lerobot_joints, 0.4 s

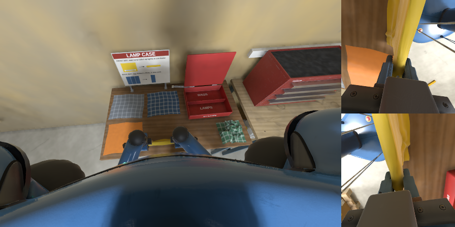R joints -42 -20 131 -3 -107 -48, 260 -67 178, 7 0 -100, 100 -1 7, 24. L joints -26 -26 135 -2 -104 -65, 264 131 179, 7 -1 -100, -100 1 -7, 24. Torso joints 834. Base. Head -6 63. Camera 93 -6 920, 45 -5 -89, -10 -99 0
{"right_j1.pos": -42.2, "right_j2.pos": -20.1, "right_j3.pos": 130.5, "right_j4.pos": -2.9, "right_j5.pos": -107.4, "right_j6.pos": -48.0, "right_grip.pos": 25, "left_j1.pos": -26.4, "left_j2.pos": -26.2, "left_j3.pos": 134.6, "left_j4.pos": -1.6, "left_j5.pos": -104.4, "left_j6.pos": -64.8, "left_grip.pos": 26, "t1.pos": 834.1, "forward.pos": 0.0, "left.pos": 0.0, "turn_left.pos": 0.0, "pan.pos": -5.8, "tilt.pos": 62.9}

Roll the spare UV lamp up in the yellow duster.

{"right_j1.pos": -45.1, "right_j2.pos": -21.9, "right_j3.pos": 137.0, "right_j4.pos": -4.1, "right_j5.pos": -111.2, "right_j6.pos": -46.6, "right_grip.pos": 20, "left_j1.pos": -31.5, "left_j2.pos": -27.9, "left_j3.pos": 140.8, "left_j4.pos": -3.0, "left_j5.pos": -108.0, "left_j6.pos": -59.1, "left_grip.pos": 21, "t1.pos": 834.1, "forward.pos": 0.2, "left.pos": 0.1, "turn_left.pos": 0.0, "pan.pos": -5.9, "tilt.pos": 62.9}
